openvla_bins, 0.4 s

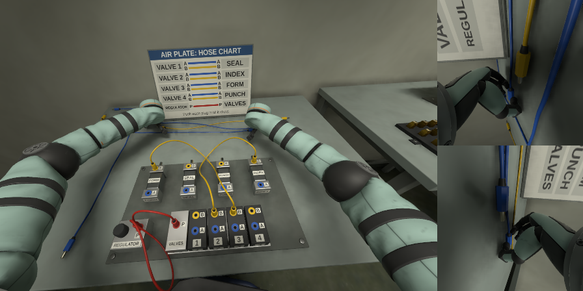R 229 -95 659, 73 35 59, -22 -70 68, 12, tips 14 22 90, 14 57 92, 5 37 63. L -339 -106 696, -69 44 58, -11 72 -68, 12, tips 14 -22 90, 15 -57 91, 5 -36 62. Base. Head 9 33. Camera 421, -3 -69 -72

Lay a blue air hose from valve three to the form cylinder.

128 128 128 128 128 128 8 128 132 128 129 121 128 128 128 128 128 128 128 128 128 128 11 128 124 128 129 134 128 128 128 128 128 128 128 128 128
